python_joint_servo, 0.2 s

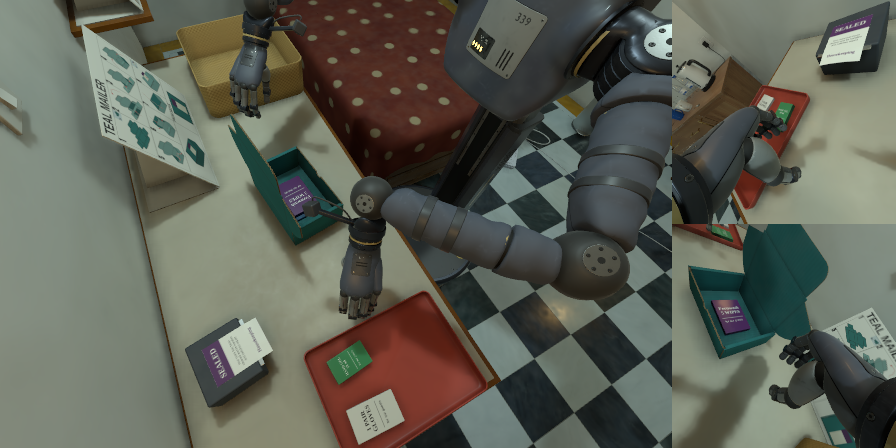R joints 48 68 -51 105 81 -57 -8, 529 -304 967, 0 0 -100, 79 61 0, 44, tips 15 18 124, 21 76 125, 4 76 125, -13 77 121, -27 78 110. L joints 69 34 -86 94 38 -98 111, 580 207 894, -1 -1 -100, -62 -78 1, 63, tips 15 -9 125, 21 -87 126, 4 -87 125, -12 -88 122, -28 -90 109. Torso joints 731. Camera 714 338 1513, -27 -39 -88, -85 52 3
right.servo_j([0.839, 1.185, -0.883, 1.833, 1.405, -0.992, -0.133])
right.gripper.move(0.044)
right.move_thumb(0.015, 0.018, 0.124)
right.move_index(0.021, 0.076, 0.125)
right.move_middle(0.004, 0.076, 0.125)
right.move_ring(-0.013, 0.077, 0.121)
right.move_little(-0.027, 0.078, 0.110)
left.servo_j([1.199, 0.596, -1.493, 1.643, 0.663, -1.703, 1.943])
left.gripper.move(0.063)
left.move_thumb(0.015, -0.009, 0.125)
left.move_index(0.021, -0.087, 0.126)
left.move_middle(0.004, -0.087, 0.125)
left.move_ring(-0.012, -0.088, 0.122)
left.move_little(-0.028, -0.090, 0.109)
torso.move(0.731)

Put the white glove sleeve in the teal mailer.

right.servo_j([0.840, 1.185, -0.882, 1.833, 1.405, -0.993, -0.133])
right.move_thumb(0.016, 0.018, 0.124)
right.move_ring(-0.013, 0.076, 0.121)
right.move_little(-0.028, 0.078, 0.109)
left.servo_j([1.193, 0.650, -1.472, 1.511, 0.676, -1.654, 1.935])
left.gripper.move(0.066)
left.move_thumb(0.015, -0.006, 0.125)
